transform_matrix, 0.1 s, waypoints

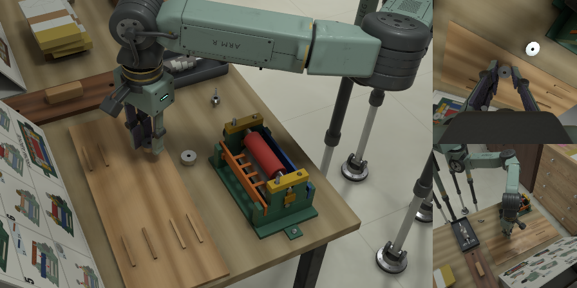R 779 -187 830, 0 0 -100, -4 100 0, 25. Camera 1224 328 1514, -54 -44 -72, -65 76 2
matrix: -0.999 -0.039 -0.002 0.779 -0.039 0.999 0.001 -0.187 0.002 0.001 -1.000 0.830; gripper: 0.025

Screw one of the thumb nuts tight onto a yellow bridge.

matrix: -1.000 -0.029 0.000 0.773 -0.029 1.000 0.000 -0.180 0.000 0.000 -1.000 0.852; gripper: 0.017
